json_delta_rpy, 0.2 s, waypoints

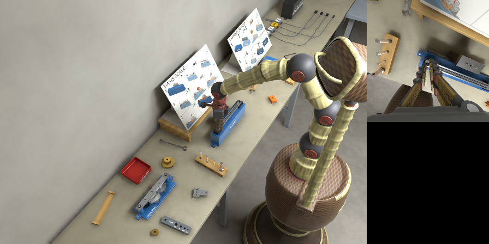R 507 18 121, 1 0 -100, 35 -94 1, 7. Base. Camera 13 1050 1472, 38 -54 -75, -86 -51 -7

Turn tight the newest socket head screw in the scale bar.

{"arm": {"position": {"x": -0.5, "y": -0.7, "z": 1.5}, "rotation": {"roll": 0.0, "pitch": 0.1, "yaw": -3.5}, "grip": 0.20}, "base": {"forward": -0.1, "left": 0.1, "turn_left": 0.0}}
